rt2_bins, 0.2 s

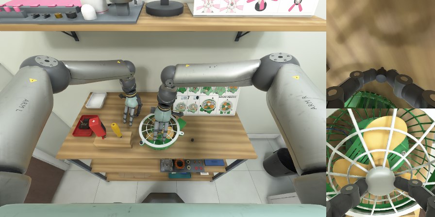R 492 19 122, -4 15 -99, -100 1 4, 32, tips 0 -26 144, 23 78 145, 0 24 146, -23 78 145. L 610 165 70, -13 -6 -99, 86 -50 -9, 9, tips 0 15 144, 23 -85 142, 0 -11 145, -23 -86 142. Base. Head 0 50. Camera 133 1 695, 64 0 -77, 0 -100 0

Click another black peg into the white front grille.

0 128 128 128 128 128 128 220 128 128 128 128 128 128 128 128 128 128 128 128 128 103 156 128 128 132 255 128 128 128 128 130 129 128 128 128 128 129 128 128 128 128 128 128
